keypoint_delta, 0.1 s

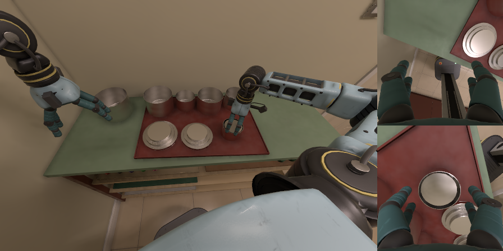R 211 464 391, 0 100 0, -40 0 -92, 105, tips 19 -61 131, 19 60 131, -19 60 131, -19 -60 131. L -311 295 254, 0 100 0, 89 0 45, 112, tips 19 66 131, 19 -66 131, -19 -66 131, -19 66 131. Base. Camera 565, 0 78 62, 100 0 0

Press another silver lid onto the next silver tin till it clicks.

R464481496502500504498499496t500499500i500502500m500502500r500498500 L500500500500500500500500500
